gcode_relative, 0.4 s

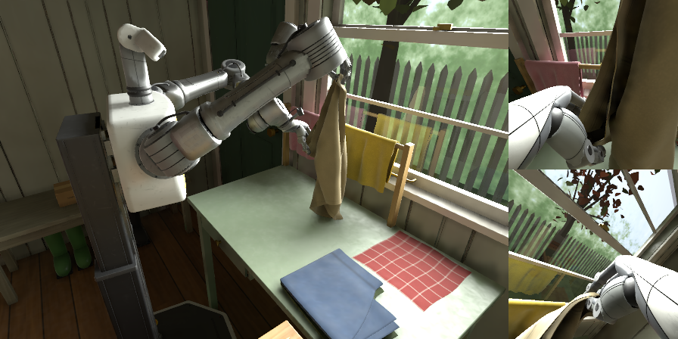R 695 -48 1379, 39 -18 -90, 82 -38 43, 0, tips 19 51 131, 28 62 137, 5 58 135, -11 53 131. L 639 18 1113, 34 -36 -87, -73 -68 0, 41, tips 14 -24 134, 25 -80 135, 6 -83 135, -11 -81 132. Base. Camera 13 -903 1598, 34 82 -46, 92 -40 -2

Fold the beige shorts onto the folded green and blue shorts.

T2 G91 G1 X0.0 Y0.0 Z0.0 A0.0 B0.0 C0.0 S39.0
T2 M100 (thumb) 1.3 -3.0 0.5
T2 M100 (index) 0.0 2.9 0.8
T2 M100 (middle) 0.0 3.6 0.7
T2 M100 (ring) 0.0 4.1 0.0
